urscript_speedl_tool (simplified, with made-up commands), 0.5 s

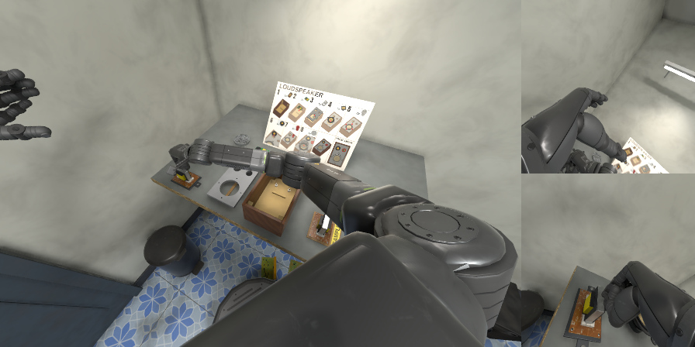R -326 526 474, -31 94 13, -74 -32 59, 0, tips 21 44 81, 17 48 125, 6 43 75, -10 40 66, -22 39 60. L -356 137 251, 77 7 63, 58 34 -74, 96, tips 15 12 123, 21 -106 124, 4 -106 125, -13 -107 122, -28 -104 102. Base. Head -29 50. Camera 614, 0 77 64, 100 0 0

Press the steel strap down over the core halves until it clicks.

right: speedl(in_tool([-0.002, -0.011, 0.025, 0.00, 0.00, 0.00]), a=5)
right: rq_move(255)
right: set_thumb([0.000, 0.000, 0.000])
right: set_index([0.000, 0.000, 0.000])
right: set_middle([0.000, 0.000, 0.000])
right: set_ring([0.000, 0.000, 0.000])
right: set_little([0.000, 0.000, 0.000])
left: speedl(in_tool([0.001, 0.001, 0.000, 0.00, 0.00, 0.00]), a=5)
left: rq_move(0)
left: set_thumb([0.000, 0.000, 0.000])
left: set_index([0.000, 0.000, 0.000])
left: set_middle([0.000, 0.000, 0.000])
left: set_ring([0.000, 0.000, 0.000])
left: set_little([0.000, 0.000, 0.000])
set_base([0.000, 0.000, 0.000])
set_head([0.00, 0.00])
